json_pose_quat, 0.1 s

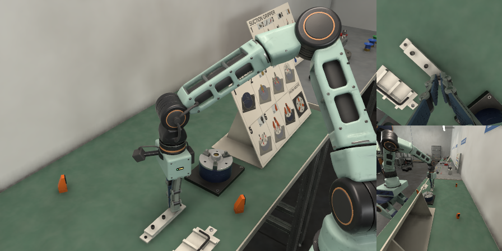R 447 92 888, 0 0 -100, 87 -50 0, 8. Base. Camera -5 614 1573, 51 -67 -54, -79 -61 0
{"arm": {"position": [0.447, 0.092, 0.888], "rotation": [0.001, -0.865, -0.501, -0.003], "gripper": 0.008}, "base": [0.000, 0.000, 0.000]}

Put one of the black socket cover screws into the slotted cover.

{"arm": {"position": [0.447, 0.092, 0.899], "gripper": 0.000}}
